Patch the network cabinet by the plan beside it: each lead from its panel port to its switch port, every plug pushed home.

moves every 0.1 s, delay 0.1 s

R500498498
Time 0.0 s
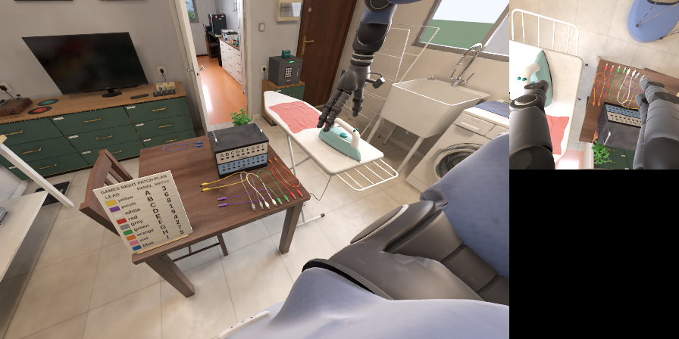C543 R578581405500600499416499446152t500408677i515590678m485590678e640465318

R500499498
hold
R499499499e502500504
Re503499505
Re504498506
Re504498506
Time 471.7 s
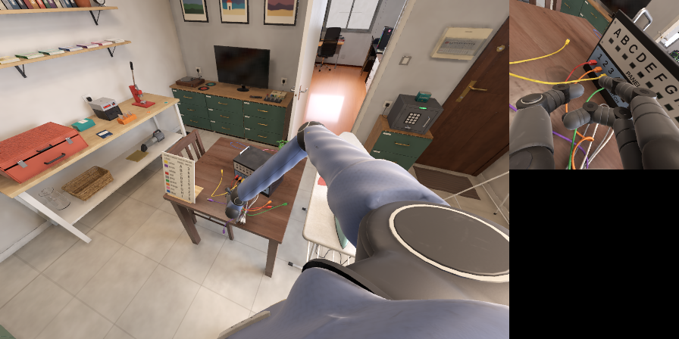C543 R471720438500541591586454521002t500471670i515517678m485475619e554596399

R484495497
R467493496
R452497504
R448503515
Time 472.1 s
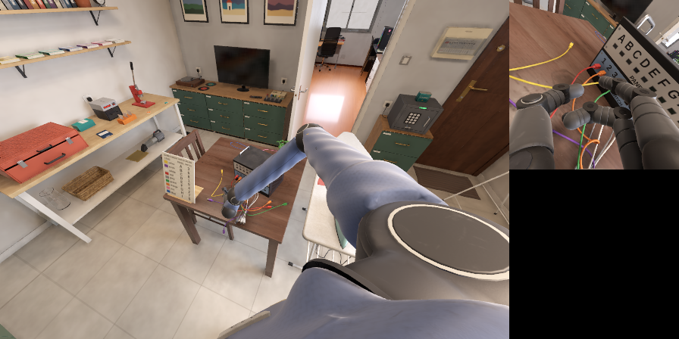C543 R462719438500541591586454521002t500471670i515517678m485475619e549602397

R451505529
R458505538499499501500e464501499
R467504541494495506500e477483505
R475502538489491513500
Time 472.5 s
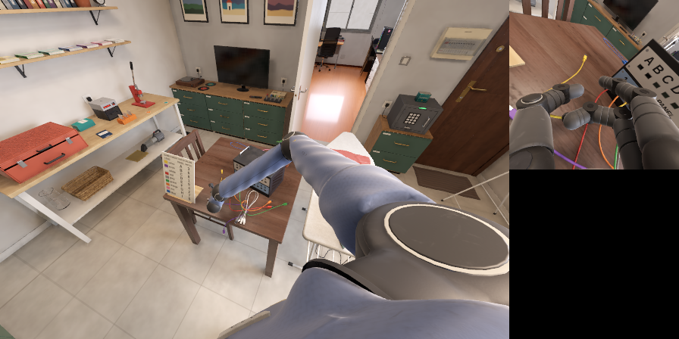C543 R443722451499542591587455522002t500471670i515517678m485475619e537604396

R482499532484490518500
R486500526481490519500
R488500523480492520500
R488499524479496521500
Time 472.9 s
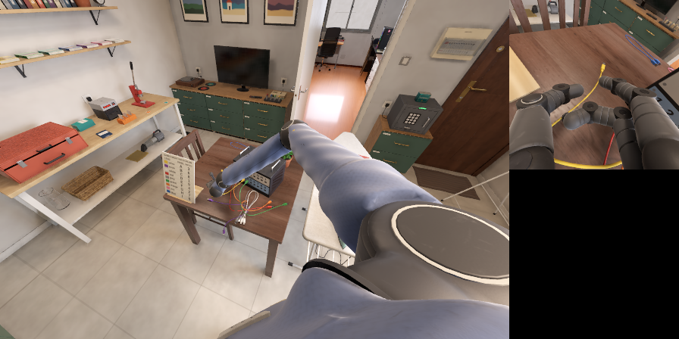C543 R434724464477558578590484539002t500471670i515517678m485475619e542593400

R489500526479502520500
R491500528480508518500
R494500529484516515500
R497501528489522510500
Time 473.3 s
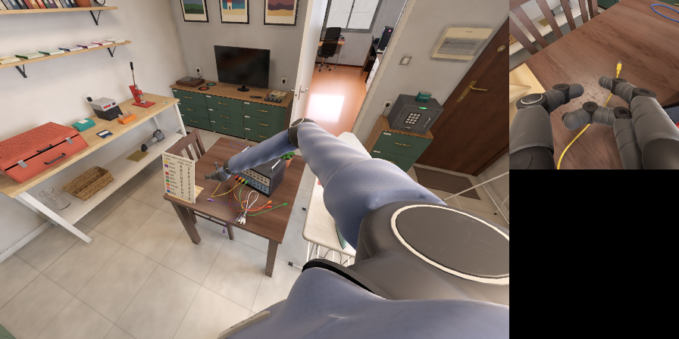C543 R429725475464570562593520532002t500471670i515517678m485475619e545596399

R499502525495526505500
R501502522500528501500
R503503520504529497500
R505506518507527495500
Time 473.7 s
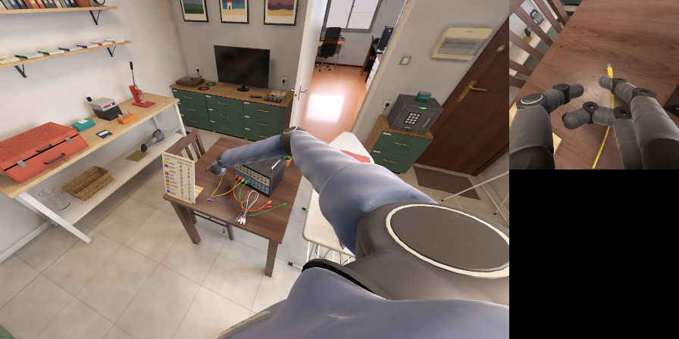C543 R429727486484572568596527494002t500471670i515517678m485475619e531605395

R508509516507520495500
R512512514505513496500
R510507509504507497500
R505502502
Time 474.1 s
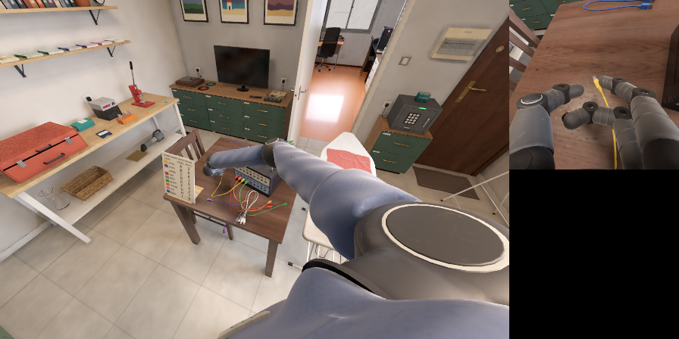C543 R434732494506567574593523472002t500471670i515517678m485475619e518613390

R501498500
hold
hold
hold
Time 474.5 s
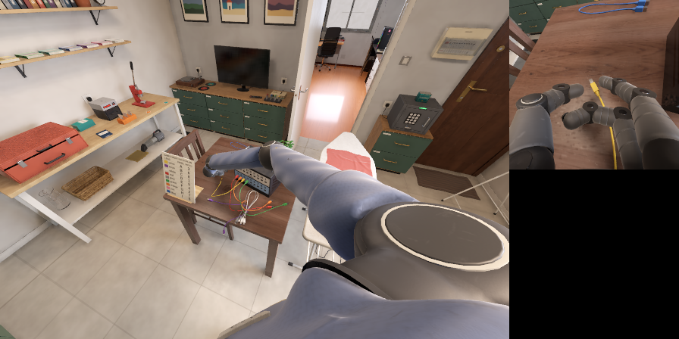C543 R434732495507566575593523471002t500471670i515517678m485475619e517613390

R500498498500501500500t500509499
hold
hold
hold
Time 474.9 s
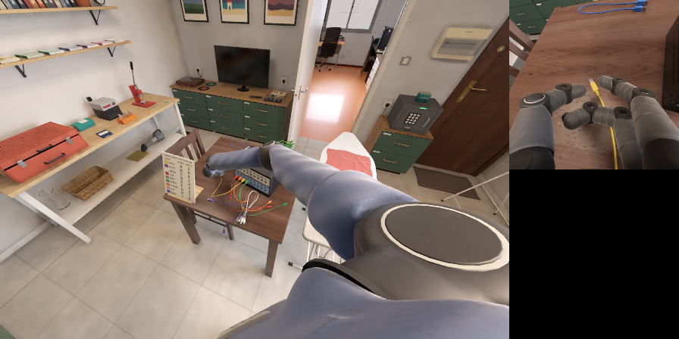C543 R434732495507566575593523471000t500478669i515517678m485475619e517613389

hold
hold
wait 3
R499511502500502500500
R498523505500503500500
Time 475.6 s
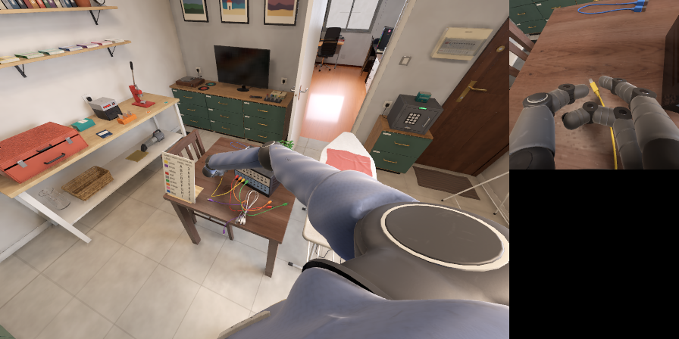C543 R434734496508566575592523469000t500480669i515517678m485475619e514614388

R497523502
R499514501501501500500
R500506501
R501501503
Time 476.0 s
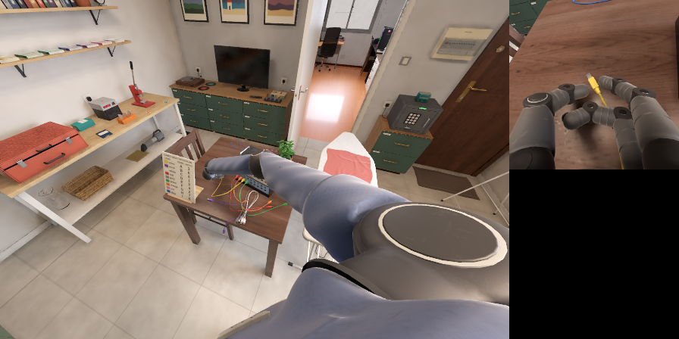C543 R433742497510566574592523468000t500480669i515517678m485475619e507620383

R501498504500500500500
R499498503
R498498502
R499498501
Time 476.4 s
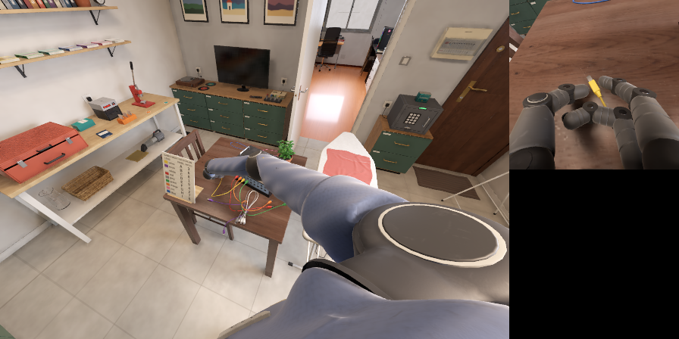C543 R433742499510566574592523468000t500480669i515517678m485475619e503620382

hold
hold
hold
hold
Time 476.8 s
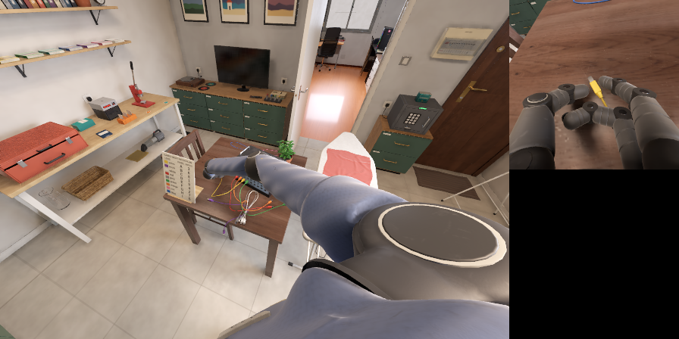C543 R433742500510566574592523468000t500480669i515517678m485475619e503620382

hold
hold
R500497497
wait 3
R500500499
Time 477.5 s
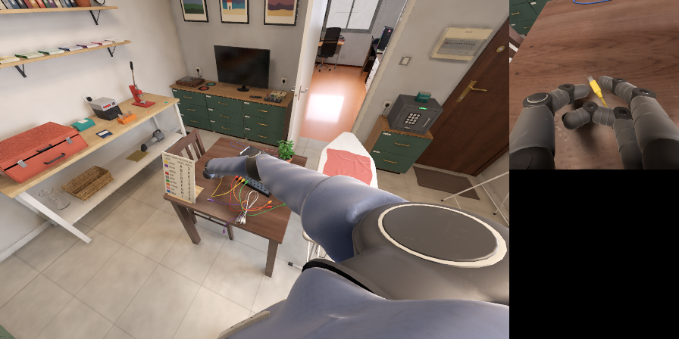C543 R433742499510566574592523468000t500480669i515517678m485475619e504620382

R500502499
hold
R500499498
hold
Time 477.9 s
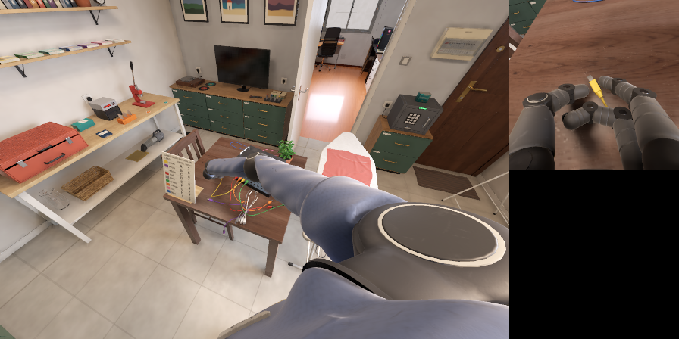C543 R433743500510566574592523468000t500480669i515517678m485475619e502621381

hold
R500499498
hold
R500499498
Ri500500501
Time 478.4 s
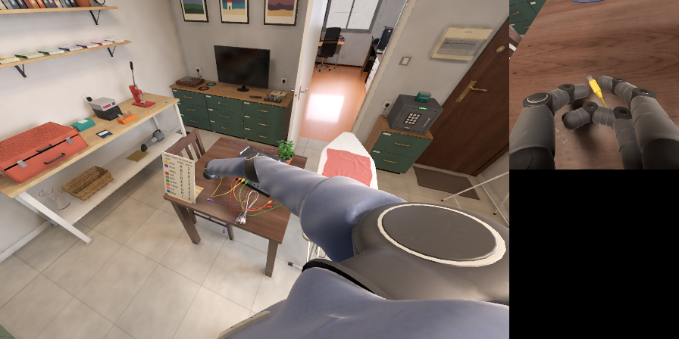C543 R433743500510566575592523468000t500480669i515516678m485475619e502621381

Rt500501498
Rt500501497i500501502
Rt500508497i500497501
Rt500507500i500482492
hold
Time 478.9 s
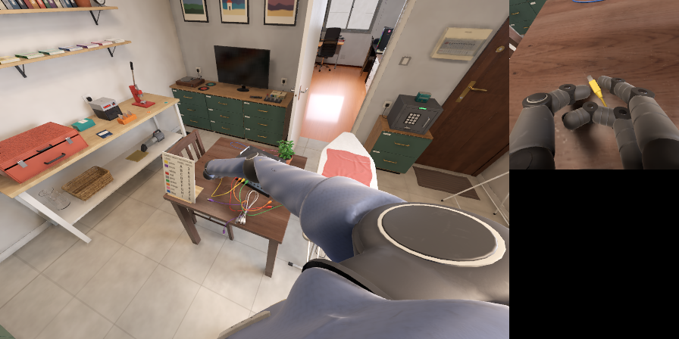C543 R433744500510566575592523468000t500485666i515512678m485475619e501621381

hold
Rt500506499
R500499498t500510497
Rt500513494
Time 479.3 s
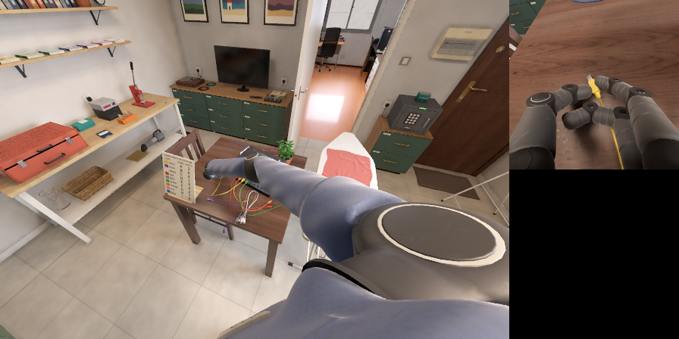C543 R433743500510566575592523468000t500486667i515510676m485475619e502621381

Rt500514493
hold
hold
R502496497499499502500
